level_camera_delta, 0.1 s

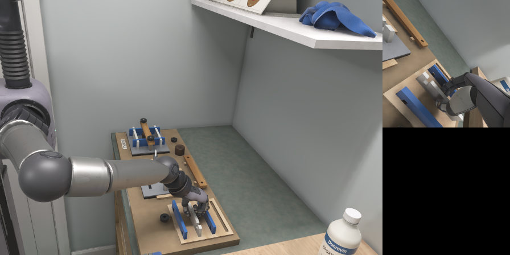R 64 622 680, 0 100 0, 95 0 32, 14, tips 13 26 104, 20 53 105, 5 53 105, -8 34 55. Base. Camera 679, 4 45 89, 100 -9 0

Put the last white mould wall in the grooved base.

R500501500500500500497t500503500i500498500m500499499r500500500 B500500500
